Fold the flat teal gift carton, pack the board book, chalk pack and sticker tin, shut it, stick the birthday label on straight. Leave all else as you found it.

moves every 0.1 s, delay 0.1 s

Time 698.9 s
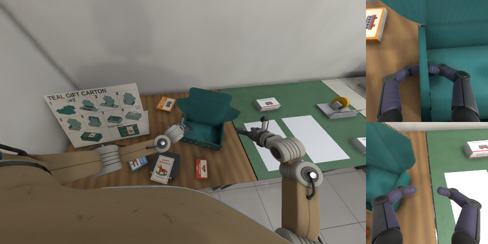C555 R577630330496567574600502503039t500472630i500528630e571608224 L500659354521571567596500471005t500508629i500487630e433602280 E514555

L497473496503500499500t500501499i500499499e488498505
L496457493503504499500t500501499i500498499e478496507
L487454493501506500500t500516500i500487500e471495505
L476458494500505500500t500512501i500492501
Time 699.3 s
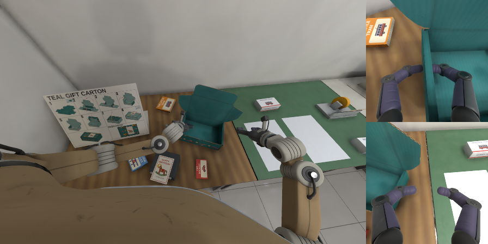C555 R578630330496567574600502503040t500472630i500528630e571608224 L499649352521569569596500470010t500511629i500485630e428601281 E514555

L464464496500504500500t500517500i500489500
L456469498499502501500t500503500i500501500
L455473499499502501500t500505500i500496500
L459476499499502501500e499514461
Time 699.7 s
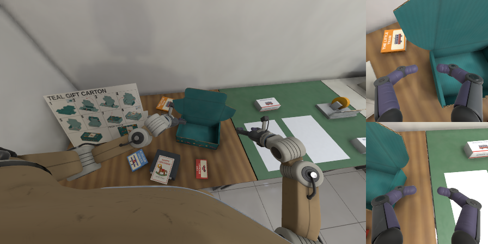C555 R578630330496567574600502504040t500472630i500528630e571608224 L486633350525570567594500465037t500527630i500474630e414601276 E514555

L464480499499501501500t500502500e517515463
L478490499e517509479
L491497499e507503494
L498498500e500500502
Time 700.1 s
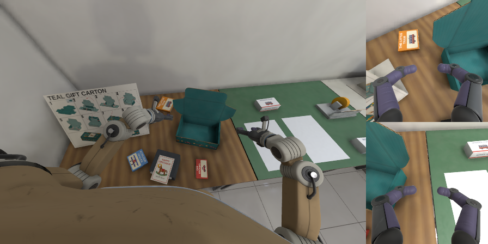C555 R578630330496567574600502503040t500472630i500528630e572608224 L472626350526571566593500463040t500529630i500472630e417606262 E514555

hold
hold
hold
hold
R500500498
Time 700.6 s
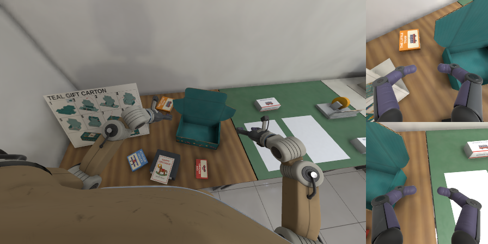C555 R578630330496567574600502503040t500472630i500528630e571608224 L472626350526571566593500463040t500529630i500472631e417606262 E514555

R500500497 L500498498
hold
hold
hold
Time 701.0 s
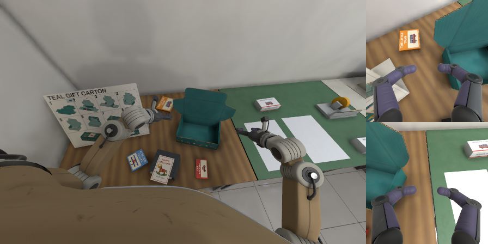C555 R578630330496567574600502503040t500472630i500528630e571608224 L472626350526571566593500463040t500529630i500472631e417606262 E514555

Lt500501501i500499501
Lt500507508i500492508
Lt500519515i500477515
Lt500534515i500466515
Lt500533509i500464508
Lt500523502
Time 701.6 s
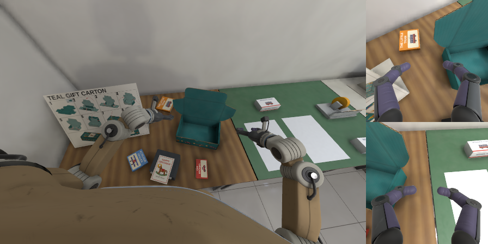C555 R578630330496567574600502503040t500472630i500528630e571608224 L472626350526571566593500463082t500548645i500450645e417606262 E514555

Lt500513499i500488499
hold
Li500499500
Rt500499501i500501501
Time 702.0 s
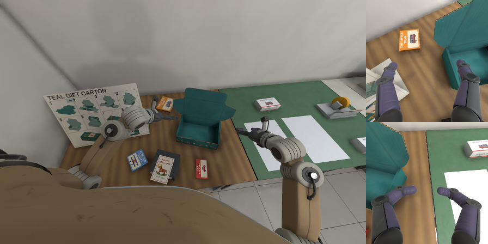C555 R578630330496567574600502503040t500472630i500528630e571608224 L472626350526571566593500463126t500574646i500426647e417606262 E514555

Rt500493508i500508508
Rt500482514i500523515
Rt500468515i500534515
Rt500463508i500536508
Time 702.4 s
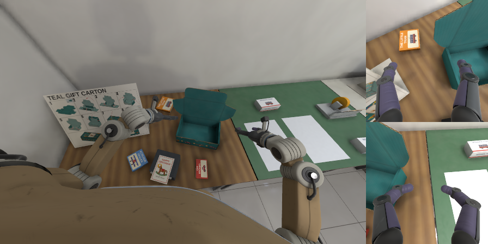C555 R578630330496567574600502503067t500459641i500543642e571608224 L472626350526571566593500463126t500574646i500426647e417606262 E514555

hold
Rt500486499i500512499
hold
hold
R500500499 L500500499e505502498
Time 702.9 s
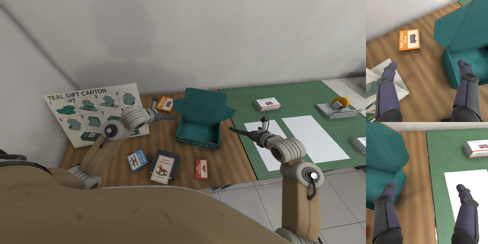C555 R578630330496567574600502503126t500426646i500574647e571608224 L472626350526571566593500463126t500574646i500426647e417606262 E514555

R500505499e501506501 L500506499e516511489
R500514499e500514501 L500514499e525521483
R500520499e500520500 L500520499e525525484
R500523499e501522500 L499523499e523525487
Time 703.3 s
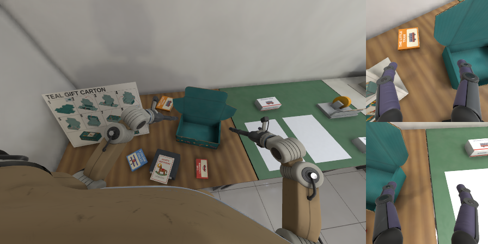C555 R578631330496567574600502504126t500425646i500574646e572608223 L472626350526571565593500463126t500574646i500426647e423608257 E514555

R500522499e501522500 L499521499e521523490
R500515499e499520503 L499515499e519521495
R499507499e499513503 L499508500e517513497
L499501500e510504500
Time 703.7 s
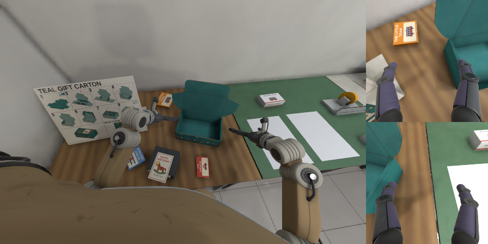C555 R578631329496567574600502504126t500425646i500574646e571608223 L472626349526571565593500463126t500574646i500426647e434609251 E514555

R500498500 Le502499501
hold
R500499499
Rt500503500i500496500 L499499500t500498500i500503500
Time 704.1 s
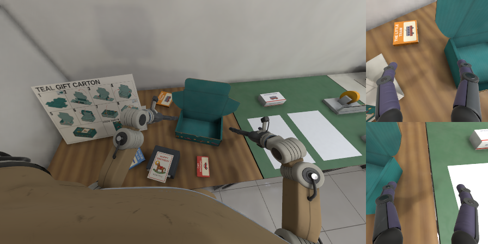C555 R578630329496567574600502503126t500425646i500574646e571608223 L471626349526571566593500463126t500574646i500426647e436609251 E514555

Rt500512500i500488500 L494491515499497502500t500496501i500507502
Ri500488500 L488481533499493505500t500499500i500502500
Rt500510500i500489500 L484476544499491506500t500496501i500505502
Rt500507500i500489500 L482476546499490507500t500488503i500518504
